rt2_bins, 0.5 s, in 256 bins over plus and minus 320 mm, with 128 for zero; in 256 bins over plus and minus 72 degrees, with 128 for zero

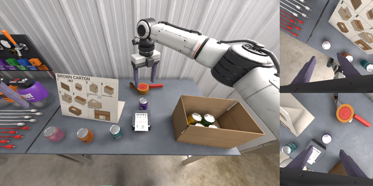R 565 -29 1024, 0 0 -100, 46 -89 0, 90. L 353 493 1064, 0 0 -100, 61 -79 0, 72. Base. Head 0 46. Camera 151 0 1364, 70 0 -72, 0 -100 0

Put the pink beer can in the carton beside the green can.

0 129 128 113 128 128 128 76 129 128 108 128 128 128 76 128 128 128 128 128
